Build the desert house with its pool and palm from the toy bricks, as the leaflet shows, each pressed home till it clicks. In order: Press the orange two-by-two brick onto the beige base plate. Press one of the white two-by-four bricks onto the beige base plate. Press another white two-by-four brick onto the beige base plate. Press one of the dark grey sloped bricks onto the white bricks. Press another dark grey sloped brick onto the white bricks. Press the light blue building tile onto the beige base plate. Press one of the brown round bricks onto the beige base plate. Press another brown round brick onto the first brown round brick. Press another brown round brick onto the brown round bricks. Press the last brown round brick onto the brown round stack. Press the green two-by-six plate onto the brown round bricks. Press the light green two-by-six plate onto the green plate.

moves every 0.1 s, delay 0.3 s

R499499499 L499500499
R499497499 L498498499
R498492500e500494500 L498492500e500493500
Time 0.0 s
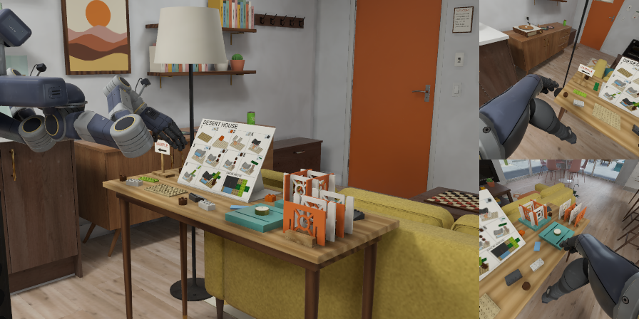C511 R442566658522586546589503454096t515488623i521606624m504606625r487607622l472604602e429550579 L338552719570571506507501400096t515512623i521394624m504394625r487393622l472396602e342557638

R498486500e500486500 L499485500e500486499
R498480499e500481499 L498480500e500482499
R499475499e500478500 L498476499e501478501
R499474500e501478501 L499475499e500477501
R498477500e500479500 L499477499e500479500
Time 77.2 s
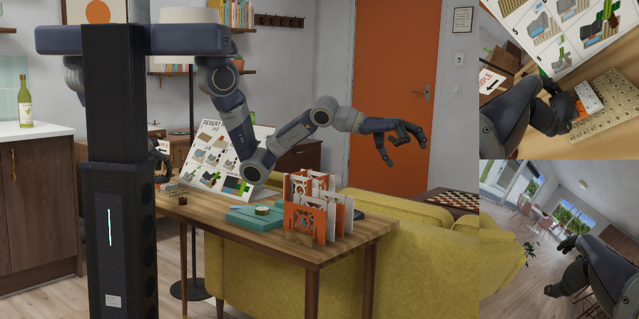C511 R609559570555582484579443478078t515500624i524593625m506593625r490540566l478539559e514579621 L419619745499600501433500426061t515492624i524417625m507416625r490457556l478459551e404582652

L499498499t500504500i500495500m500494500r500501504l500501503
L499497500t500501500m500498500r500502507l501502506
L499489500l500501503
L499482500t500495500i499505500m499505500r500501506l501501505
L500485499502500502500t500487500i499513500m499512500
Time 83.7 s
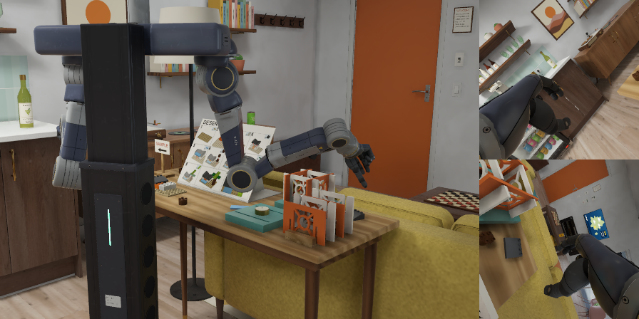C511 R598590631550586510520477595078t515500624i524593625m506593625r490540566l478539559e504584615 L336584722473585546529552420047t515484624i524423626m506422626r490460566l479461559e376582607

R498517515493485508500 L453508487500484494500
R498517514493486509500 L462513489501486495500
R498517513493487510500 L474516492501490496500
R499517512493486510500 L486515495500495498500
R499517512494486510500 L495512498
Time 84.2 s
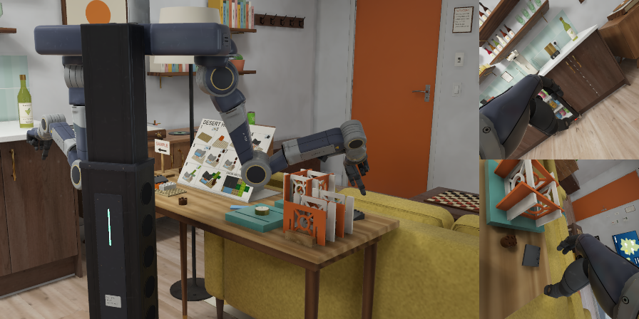C511 R597601641535593509493493600078t515500624i524593625m506593625r490540566l478539559e513580617 L310588714469589534557546432047t515484624i524423626m506422626r490460566l479461559e385587624

R500517511495487511500 L499507499
R500517510495487512500
R500515508496488511500 L500500500
R500512507497491508500
R499508504498494506500
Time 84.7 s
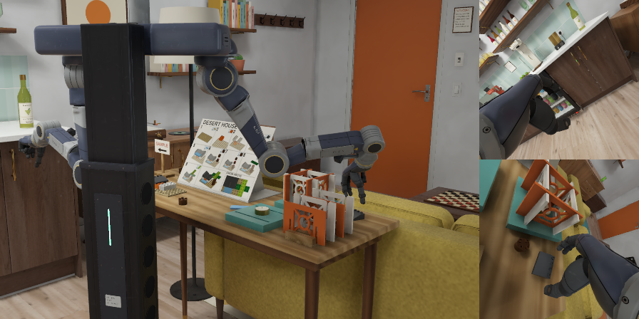C511 R596611648514599504468501595078t515500624i524593625m506593625r490540566l478539559e526573619 L305594713469590532562544436047t515484624i524423626m506422626r490460566l479461559e386587626

R499505502499496504500
R499502501500498502500
R499500500
hold
hold
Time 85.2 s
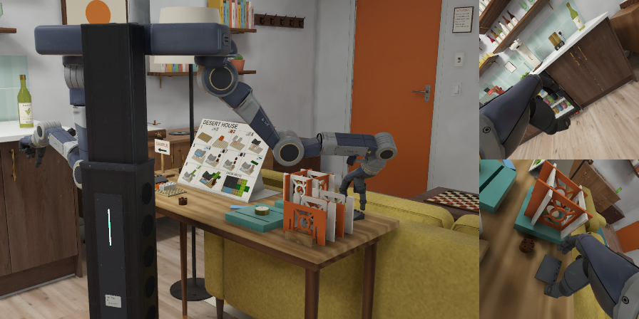C511 R596617650500600500455500589078t515500624i524593625m506593625r490540566l478539559e536565620 L305594713469590532562545436047t515484624i524423626m506422626r490460566l479461559e386587626

R500502500
R502505501
R502510501
R501514500
R499513499
R499510499t500504500i500497500m500497500
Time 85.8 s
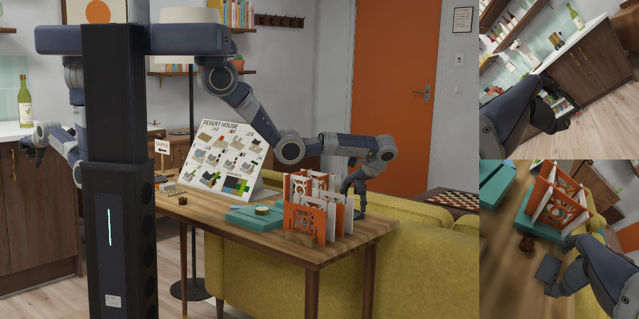C511 R596619651500600500455500589078t515500624i524593625m506593625r490540566l478539559e537563620 L305594713469590532562545436047t515484624i524423626m506422626r490460566l479461559e386587626

R499507500t500506500
R500504500t500503500
R499502499
hold
hold
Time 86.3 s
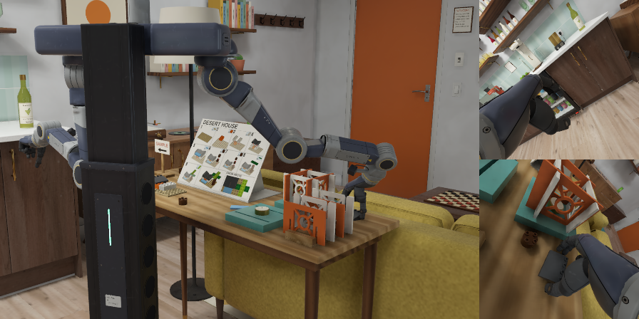C511 R596625651500600500455500589072t516504624i524591625m506591625r490540566l478539559e538563619 L305594713469590532562545436047t515484624i524423626m506422626r490460566l479461559e386587626

Rt499504500i500495500m500496500
Rt499505500i500494500m500495500
Rt500505500i500494500m500495500
Rt500505500i500494500m500495500
Rt500499500i500499500m500495500
Rt500501500m501500500
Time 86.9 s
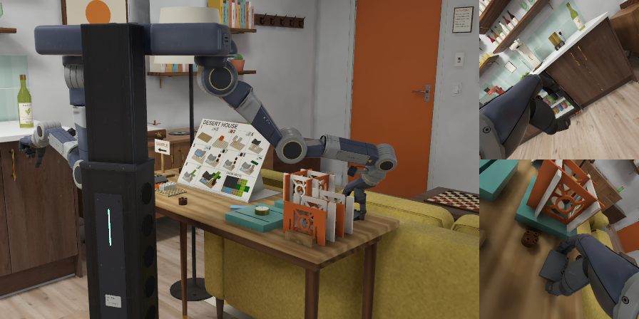C511 R596625651500600500455500589065t515507624i524586625m506587625r490540566l478539559e538563619 L305594713469590532562545436047t515484624i524423626m506422626r490460566l479461559e386587626

Rt501513499i500495500m500496499r500500499l500500499
Rt502526497i499488499m500491498r500500497l501500497
R500498500t502534494i499483498m499485497
R500493500t502532494r500500497
R499486499t502533494i499481498m500483497r500500497l500500498
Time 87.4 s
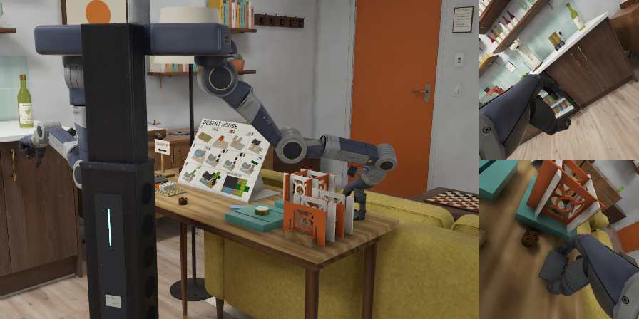C511 R596625651500600500455500589060t515509624i524584625m506584625r490540565l478539559e538563619 L305594713469590532562545436047t515484624i524423626m506422626r490460566l479461559e386587626

R498480499l500500498
R499479499r500500497l500501498
R499486500
Rt503534493r500501497l500501498
hold
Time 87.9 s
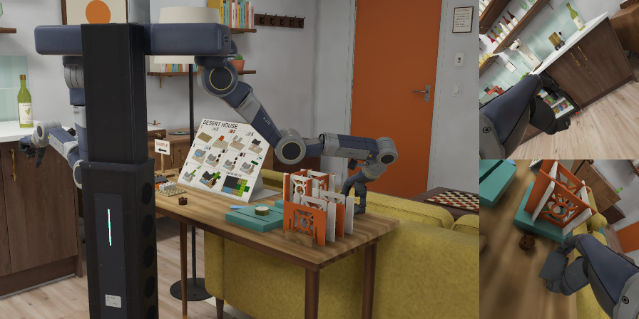C511 R597619651500600500455500589058t515510624i524582625m507583625r491540561l479539555e538563620 L305594713469590532562545436047t515484624i524423626m506422626r490460566l479461559e386587626

hold
R499491499r499501499l500501498
R499482499
R499473499
R499467500501501500500r500501499
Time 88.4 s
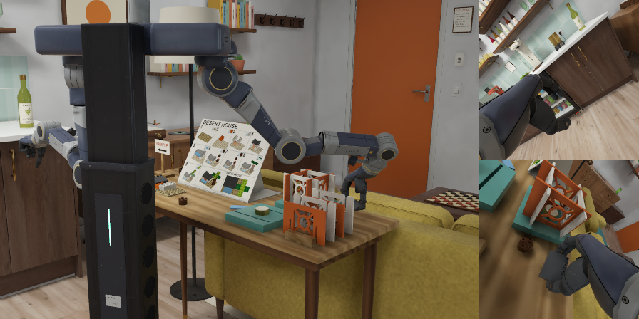C511 R597617651500600500455500589058t515510624i524582625m507583625r491541557l479541552e538563620 L305594713469590532562545436047t515484624i524423626m506422626r490460566l479461559e386587626

R500461504501502498500
R499459509502503495500
R488463518504506492500
R473470526507508490500
R462477528509509490500
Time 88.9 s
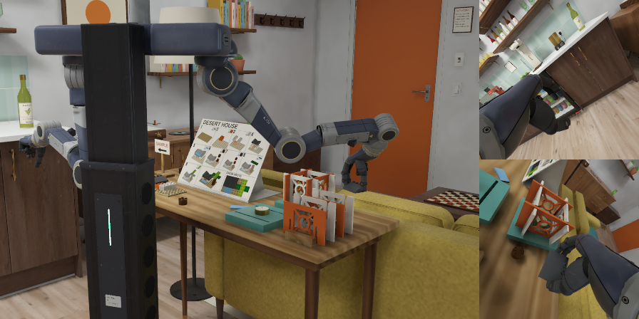C511 R597600652503600501457500590058t515510624i524582625m507583625r490542556l478542551e538563621 L305594713469589532562545436047t515484624i524423626m506422626r490460566l479461559e386587626

R456482526510509491500
R453486524511508492500
R452489522512508493500
R452491521513508495500
R452492521514507497500
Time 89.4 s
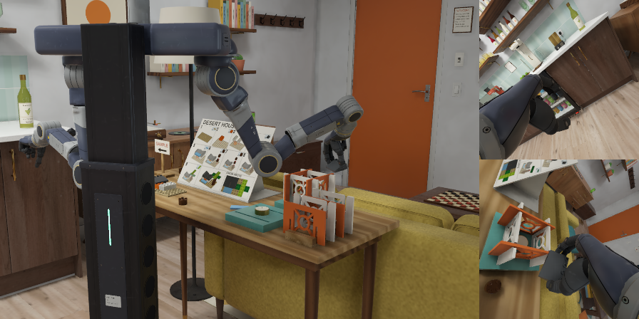C511 R580586667522597514471493595058t515510624i524582625m507583625r490542556l478542551e520575626 L305594713469590532562545436047t515484624i524423626m506422626r490460566l479461559e386587626

R452494520514507499500
R452495520514507501500
R452495519514506503500
R452496519514505505500
R452497519513505507500
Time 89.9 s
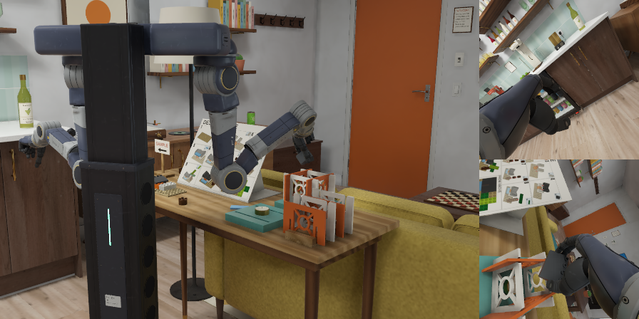C511 R555581679532589533484471594058t515510624i524582625m507583625r490542556l478542551e492586616 L305594713469590532562545436047t515484624i524423626m506422626r490460566l479461559e386587626

R453497519511505509500
R453497519510505510500
R453498519509505511500
R453499519507505513500
R453499519505505514500t504534493r500501500
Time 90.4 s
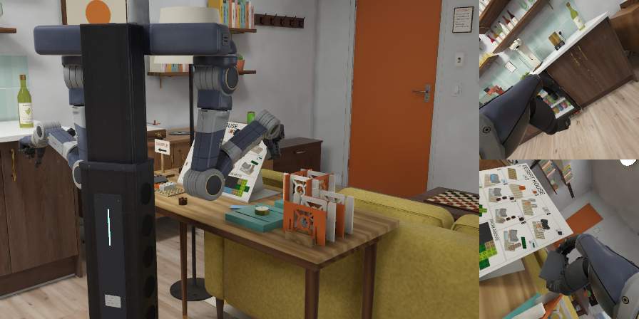C511 R528579691525583549499449586058t515510624i524582625m507583625r490542556l478542551e476586593 L305594713469590532562545436047t515484624i524423626m506422626r490460566l479461559e386587626

R453499519502505514500
R453500520500505514500
R453501520498505514500
R453501520496505513500
R453501520494506512500
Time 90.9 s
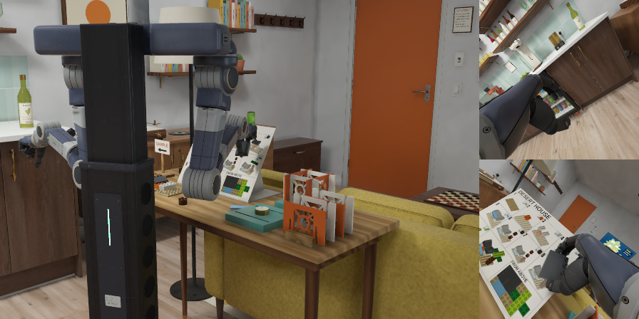C511 R501578702510583554520445581058t516510625i524583625m507583625r490543556l478542551e475584584 L305594713469590532562545436047t515484624i524423626m506422626r490460566l479461559e386587626

R453502520493506511500
R453503521491507510500
R453504521490507508500
R453505521489508507500
R453506520487508505500
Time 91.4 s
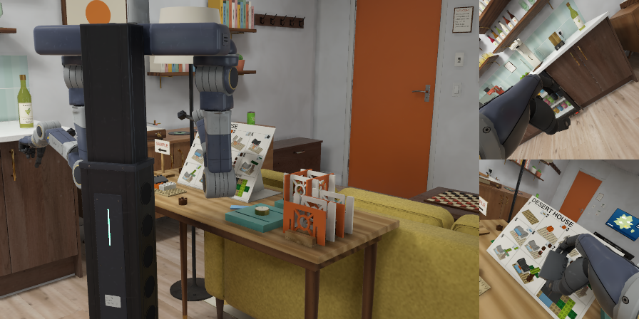C511 R474580713496589545540460583058t516510625i524583625m507583625r490543556l478542551e486587601 L305594713469590532562544436047t515484624i524423626m506422626r490460566l479461559e386587626

R453507520486508503500
R453509521486508502500
R454512522487509501500
R457516522487509499500
R465524520487508497500
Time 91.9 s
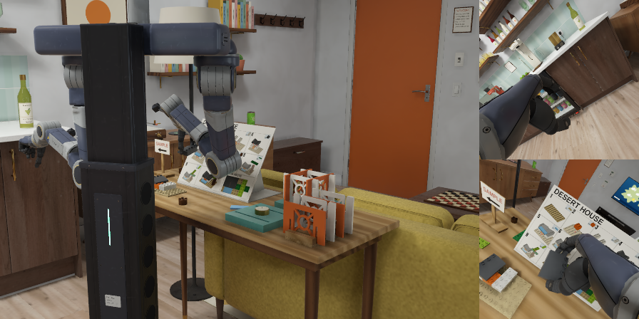C511 R448584724493597524555483582058t516510625i524583625m507583625r490543556l478542551e488579638 L305594713469590532562545436047t515484624i524423626m506422626r490460566l479461559e386587626

R475531517488507497500
R487536510492505498500
R497539503
R502538500500500500500t501534493
R502533499
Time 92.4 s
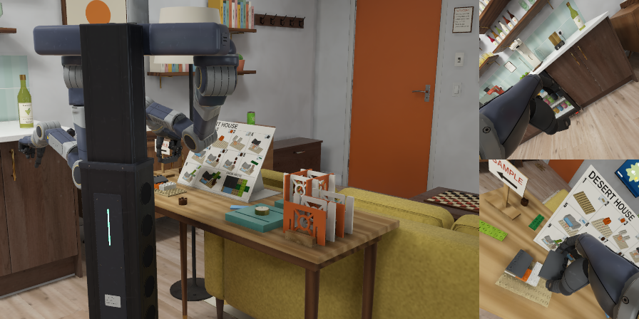C511 R429597735499600501567500574058t516510625i524583625m507583625r490543556l478542551e468562658 L305594713469590532562544436047t515484624i524423626m506422626r490460566l479461559e386587626

R502524499
R501516499
R501509499
hold
hold
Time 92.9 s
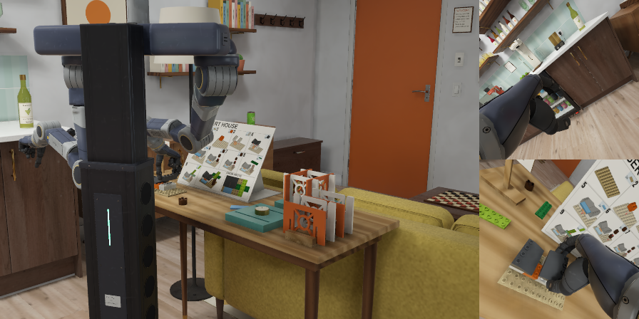C511 R429614735500600500568500573058t515510624i524583625m507583625r490543556l478542551e465562657 L305594713469590532562544436047t515484624i524423626m506422626r490460566l479461559e386587626

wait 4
R501499499
hold
R502499498
hold
R501499499
R500500500
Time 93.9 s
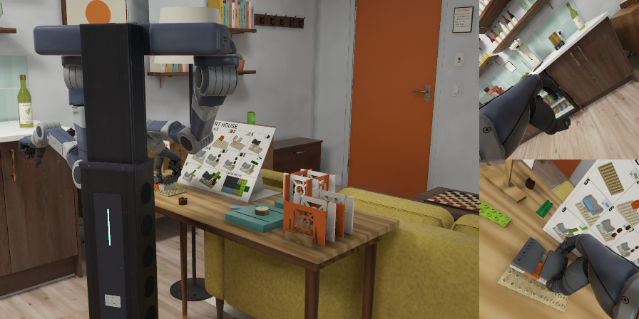C511 R429616735500600500568500574058t515510624i524583625m507583625r490543556l478542551e465563657 L305594713469590532562544436047t515484624i524423626m506422626r490460566l479461559e386587626

R497500501500501500500
R495500501499501500500
R497501501
R500503500
R500502500
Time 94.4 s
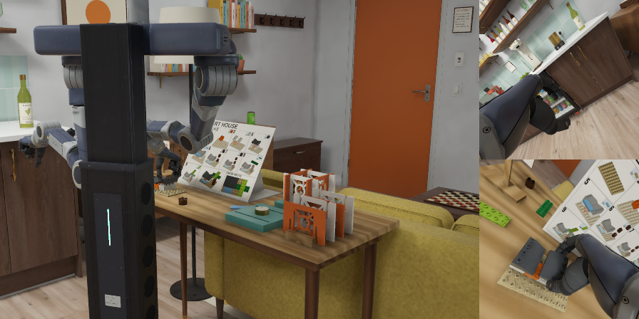C511 R428616735500600500568500573058t515510624i524583625m507583625r490543556l478542551e464562657 L305594713469590532562544436047t515484624i524423626m506422626r490460566l479461559e386587626

R500501500
R500501499
R500502499
R501505499
R501507498t504534493m499484497
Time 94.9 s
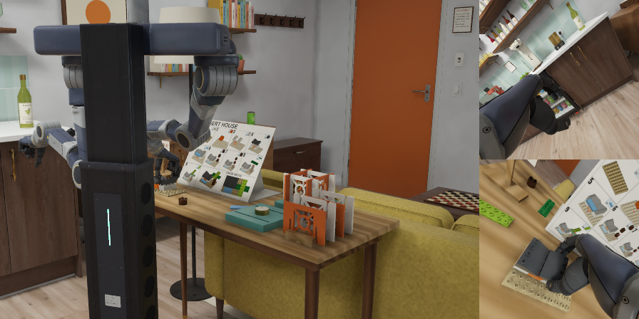C511 R427618736500600499568501573058t515510624i524583625m507583625r490543556l478542551e462560658 L305594713469590532562544436047t515484624i524423626m506422626r490460566l479461559e386587626

R501510498
R501512498
R501512498
R502511498t503534493
R502507497
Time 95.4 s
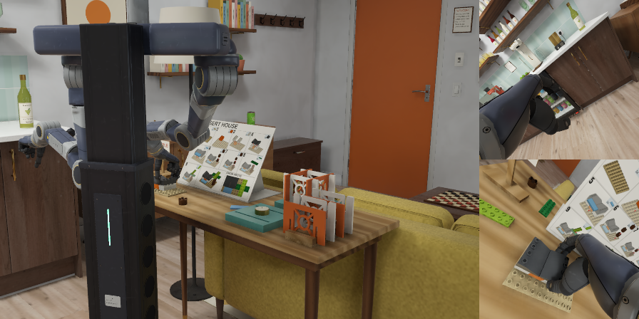C511 R427618736500600500568500573057t515510624i524582625m506583625r490543556l478542551e461560658 L305594713469590532562545436047t515484624i524423626m506422626r490460566l479461559e386587626

R502504497
hold
hold
hold
R502502498t502522497i499489499m500489498
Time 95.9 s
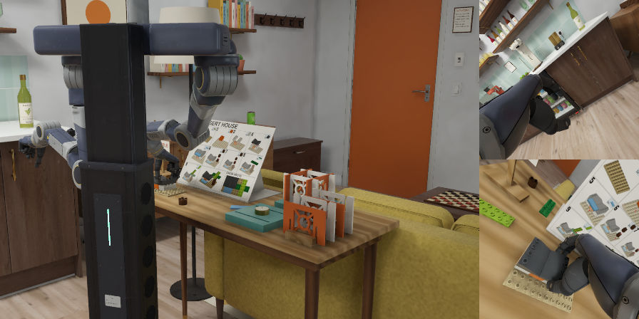C511 R427619736500600500568500573057t514510624i524582625m506583625r490543556l478542551e461560658 L305594713469590532562544436047t515484624i524423626m506422626r490460566l479461559e386587626

R501500498t500505500i500497500m500497500
R501500498t500499500i500501500m500501500
Rt500498500i500502500m500502500
Rt500497500i500504500m500503500
R501499498t500494500i500505500m500505500r500500501l500500501
Rt500494500i500507500m500507500r500498503l500499504
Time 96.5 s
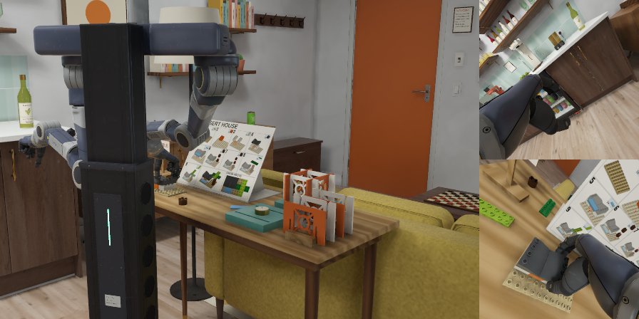C511 R427618736500600499568501573060t514508624i524583625m506584625r490543556l478542551e462560658 L305594713469590532562544436047t515484624i524423626m506422626r490460566l479461559e386587626

R501496499t500496500i500504500m500504500r500497504l500499503
R501490499t500499500r500497504l501498505
R501484499500500499500t500505500i500496500m500495500r500499507l501498506
R500486500499500497500t501512500i500488500m500488500
R499492500496500496500t500512500i500488500m500488500
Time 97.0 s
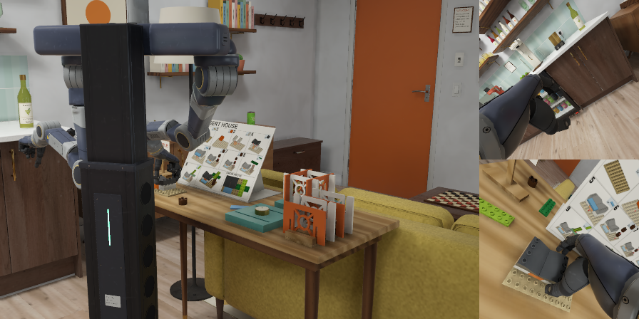C511 R427618736500600499568501573074t515502624i524591625m506591625r490541559l478541554e462560658 L305594713469590532562544436047t515484624i524423626m506422626r490460566l479461559e386587626

R498497500494500494500t500511500i500488500m500488500
R498498501493500492500t500510500i500495500m500495500
R497499501493499492500t500508500i500495500m500495500
R499499499495499494500t500503500i500495500m500496500
R501498497497500497500t500499500i500499500m500499500
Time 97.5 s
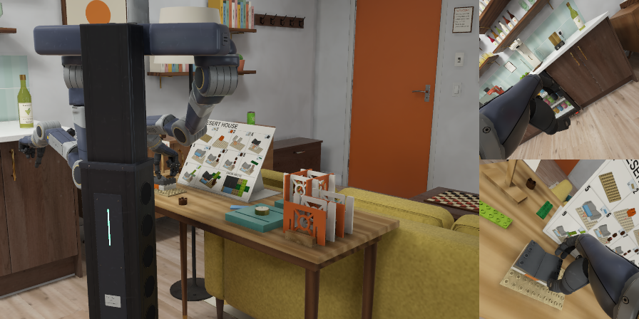C511 R427613736506600494569500573049t515514624i524578626m506578625r490540566l479539560e458555660 L305594713469590532562544436047t515484624i524423626m506422626r490460566l479461559e386587626

R502499497499500499500t500505499i499497499m500497499r500500499l500500499
Rt500502500i500499500m500499500r499500500l500501500
Rt500504500i500497500m500498500r500501500
Rt501507498i500495499m500496499r500501498l500501498
Rt500499500i500501500m500500501r500500501l500499500
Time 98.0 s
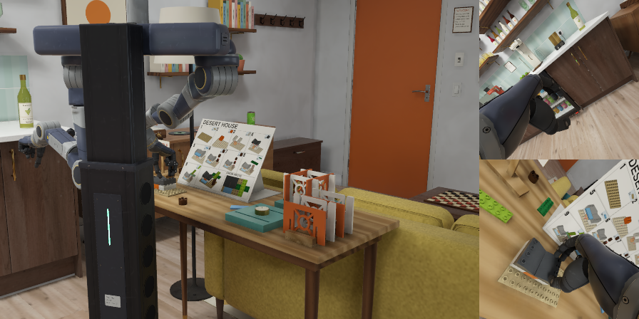C511 R426613736515598486568500573037t515521624i524573625m506573625r490540566l479539560e447542663 L305594713469590532562544436047t515484624i524423626m506422626r490460566l479461559e386587626

Ri500502500m500501500l500499500
Rm500502501
Rm500501500
R502498497
hold
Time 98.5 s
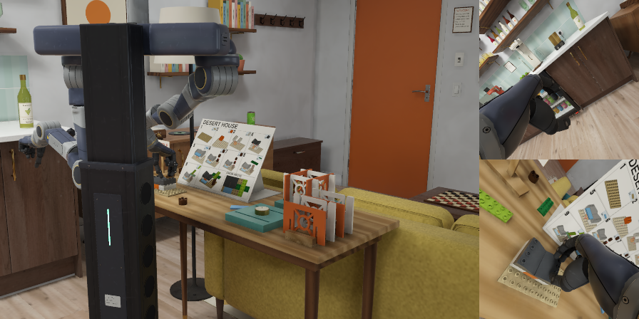C511 R426613736515598486568500573032t515524624i524571625m506571625r490540566l478539559e447543663 L305594713469590532562544436047t515484624i524423626m506422626r490460566l479461559e386587626

R502499498
hold
hold
hold
R502499498 B500501500
R503499497 B501502500
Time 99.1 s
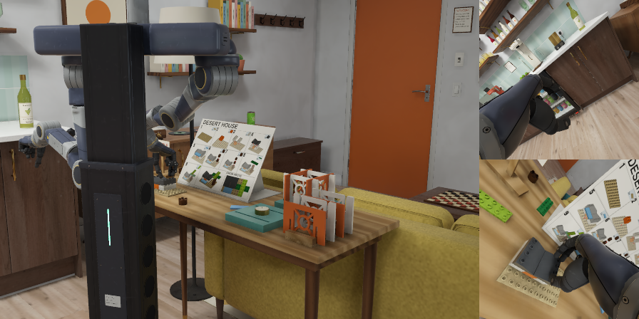C511 R427613736515598486568500573034t515522624i524571625m506571625r490540566l478539559e449544663 L305594713469590532562544436047t515484624i524423626m506422626r490460566l479461559e386587626

R505499496 B502504500
R506499495 B503506500
R507500494 B503508500
R508500493 B503509500
R509499491 B504510500
R510499490 B505511500
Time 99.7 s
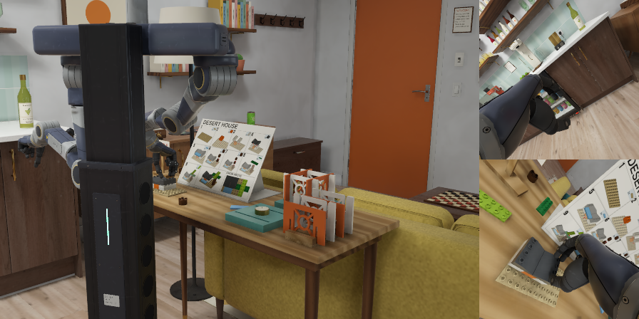C511 R427613736515598486568500574034t515522624i524571625m506571625r490540566l478539559e451549663 L304594714469590532562545436047t515484624i524423626m506422626r490460566l479461559e385587627

R511500490 B505513500
R512500490 B506514500
R512499490 B506514500
R512499490 B506514500
R514500489 B506515500
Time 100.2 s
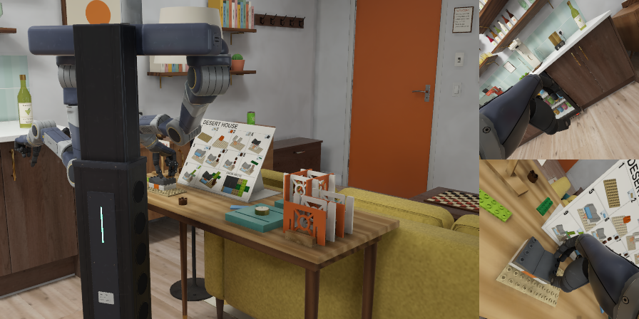C511 R427613736515598486568500574034t515522624i524571625m506571625r490540566l478539559e454558664 L299594718469590532562544436047t515484624i524423626m506422626r490460566l479461559e380587631

R513500488 B506515500
R513500489 B506514500
R512499490 B506514500
R512499490 B506514500
R511499490e512506496 B505513500
